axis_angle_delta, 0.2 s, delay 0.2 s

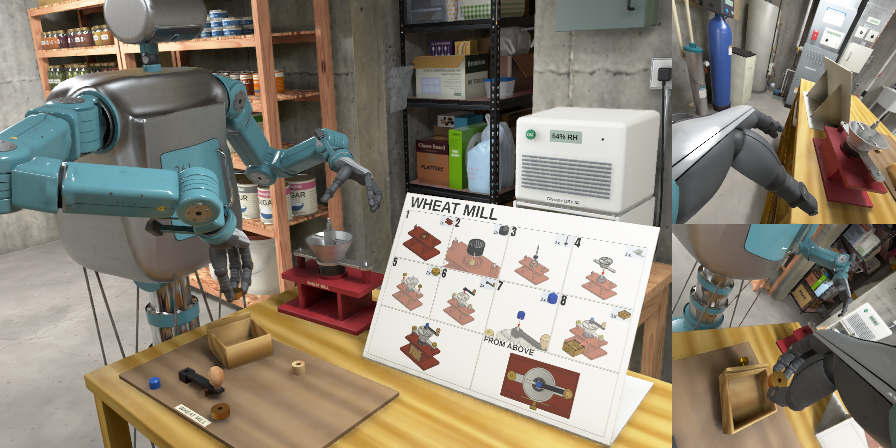R 375 -244 130, 2 -1 -100, -14 99 -1, 19, tips 15 28 124, 25 63 125, 6 63 126. L 388 215 167, 4 -82 -57, -99 -12 9, 96, tips 15 12 123, 21 -106 124, 4 -106 125. Base. Camera 1002 -1079 550, -43 85 -29, 90 43 -7

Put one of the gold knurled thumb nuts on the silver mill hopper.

right position: 6.6 6.9 3.8; rotation: 0.14 0.18 0.98 3.9; gripper: 0.5; thumb: 0.1 1.6 -0.5; index: -0.2 -0.8 -0.3; middle: 0.0 -1.0 -0.4
left position: 0.0 0.0 0.0
